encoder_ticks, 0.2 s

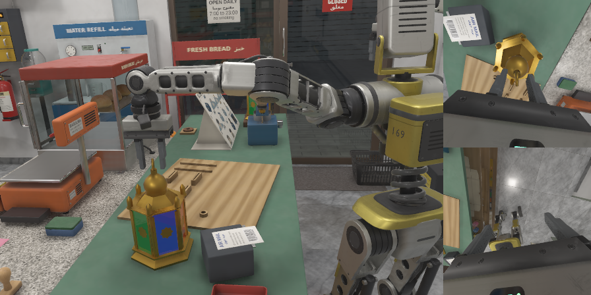R joints 154 38 -125 90 -44 101 -139, 388 -217 416, 0 0 -100, 0 -100 0, 110. L joints 51 132 -70 68 -63 89 100, 46 714 256, 0 0 -100, 36 93 0, 41. Torso joints 464. Base. Camera -832 767 603, 91 -24 -34, -27 -96 -5
3798,2477,626,3069,1552,3202,470,110,2623,3545,1251,2825,1335,3061,3186,41,464,0,0,2048

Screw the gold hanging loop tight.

3798,2477,626,3069,1552,3202,470,110,2622,3545,1251,2824,1336,3061,3190,41,464,0,0,2048
